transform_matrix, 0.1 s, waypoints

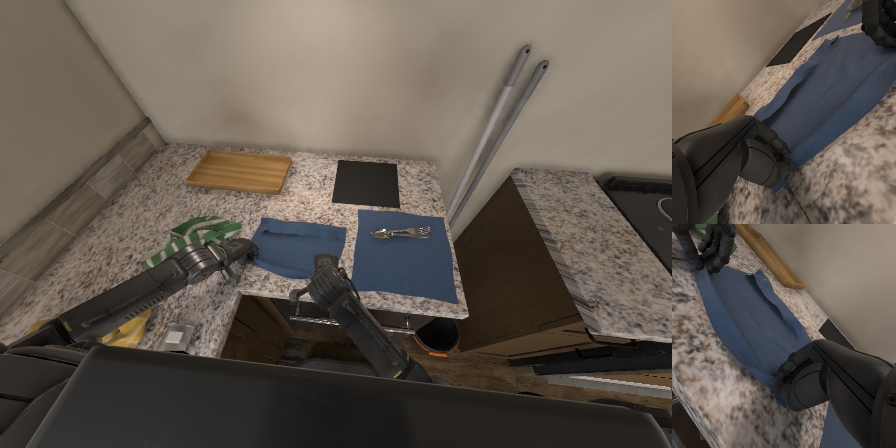R 380 75 924, 5 1 -100, 97 24 5, 0, tips 14 41 99, 19 49 104, 3 48 103, -11 49 102, -23 50 92. L 404 292 924, 5 -2 -100, -96 27 -6, 0, tips 13 -38 101, 16 -49 104, 3 -46 103, -11 -47 103, -23 -48 92. Base. Head 6 54. Camera 122 8 1541, 58 6 -81, 10 -100 0
right matrix: -0.239 0.970 0.050 0.380 0.971 0.238 0.011 0.075 -0.001 0.051 -0.999 0.924; gripper: 0.000; thumb: 0.014 0.041 0.099; index: 0.019 0.049 0.104; middle: 0.003 0.048 0.103; ring: -0.011 0.049 0.102; little: -0.023 0.050 0.092
left matrix: -0.274 -0.960 0.055 0.404 -0.962 0.273 -0.019 0.292 0.004 -0.058 -0.998 0.924; gripper: 0.000; thumb: 0.013 -0.038 0.101; index: 0.016 -0.049 0.104; middle: 0.003 -0.046 0.103; ring: -0.011 -0.047 0.103; little: -0.023 -0.048 0.092
base: 0.000 0.000 0.000
head: 0.100 0.948

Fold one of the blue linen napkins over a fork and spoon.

right matrix: -0.238 0.970 0.054 0.383 0.971 0.238 0.009 0.076 -0.004 0.054 -0.999 0.920; thumb: 0.017 0.061 0.087; index: 0.017 0.033 0.097; middle: 0.004 0.042 0.101; ring: -0.011 0.046 0.102; little: -0.023 0.048 0.092
left matrix: -0.273 -0.961 0.050 0.406 -0.962 0.273 -0.019 0.292 0.005 -0.053 -0.999 0.921; thumb: 0.017 -0.062 0.087; index: 0.016 -0.032 0.096; middle: 0.004 -0.040 0.100; ring: -0.011 -0.044 0.103; little: -0.023 -0.046 0.092
head: 0.097 0.948
